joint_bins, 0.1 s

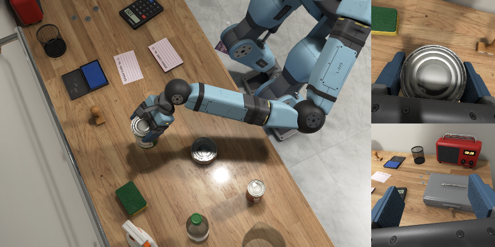R joints -6 37 36 133 -114 58 -15, 476 -484 305, 94 29 -19, 31 -95 11, 94. L joints 50 31 -42 85 -155 67 37, 798 292 146, 74 2 -67, 3 -100 0, 74. Torso joints 378. Camera 870 901 1449, -14 -39 -91, -90 43 -5

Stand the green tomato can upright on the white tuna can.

128 128 128 128 128 128 128 255 123 137 131 141 129 134 133 175 128
